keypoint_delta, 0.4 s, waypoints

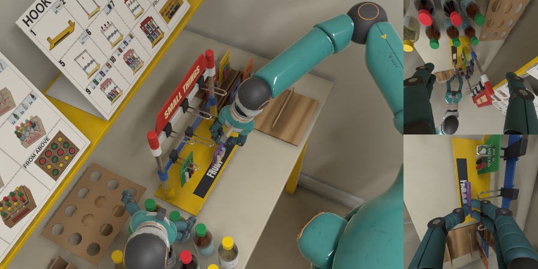R -6 1047 633, -30 95 9, -83 -31 47, 0, tips 0 -8 145, 12 7 147, -12 7 146. L -147 905 376, -6 76 64, -87 -35 34, 126, tips 0 75 145, 12 -74 147, -12 -74 147. Base. Camera 1208, -5 85 53, 100 6 0

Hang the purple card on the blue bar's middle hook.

R492502506488497504488495504t500515492i500487494m500488494 L499501501502499501500500499 B500500500
